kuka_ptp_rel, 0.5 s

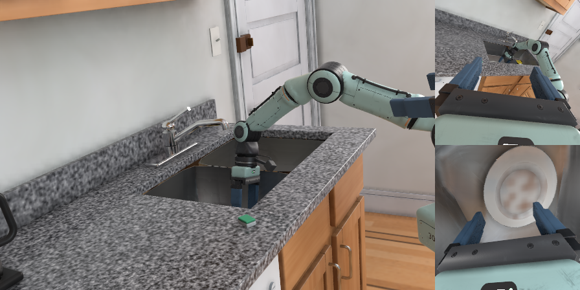R joints 33 44 -21 66 26 57 -17, 391 -534 90, 20 20 -96, 68 68 28, 94. L joints -13 -25 -15 128 61 64 86, 256 92 512, 33 -93 -16, -91 -36 21, 94. Torso joints 321. Camera 759 786 702, -22 -93 -29, -96 26 -11

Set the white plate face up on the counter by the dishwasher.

R: PTP_REL {A1 3.45, A2 5.10, A3 3.75, A4 -1.73, A5 3.26, A6 -2.84, A7 -3.47}
